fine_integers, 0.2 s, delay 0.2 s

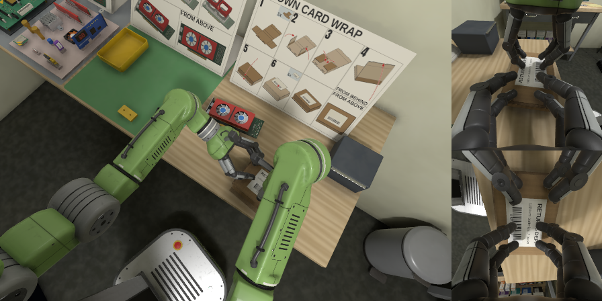R 513 8 62, 3 1 -100, 97 22 3, 31, tips 19 -24 147, 18 23 147, -18 23 147, -18 -23 147. L 506 87 64, 22 -85 -47, -97 -26 0, 30, tips 18 23 147, 18 -23 147, -18 -24 147, -18 21 146. Base. Camera 318 0 717, 24 25 -94, 76 -65 2
51315,752,6166,19493,24437,325,3083,1856,-2363,14699,1842,2320,14675,-1842,2293,14672,-1842,-2274,14666,50576,8677,6417,17961,-13766,10689,3013,1842,2288,14667,1842,-2325,14663,-1842,-2419,14714,-1842,2109,14626,0,0,0

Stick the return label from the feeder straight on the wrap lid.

52286,-3320,10314,18591,23311,2742,5541,1856,-3567,14702,1842,3607,14679,-1842,3599,14677,-1842,-3559,14670,52037,11858,10203,19083,-14650,9565,2981,1842,2264,14706,1842,-2346,14603,-1842,-2376,14683,-1842,2250,14633,15,8,2
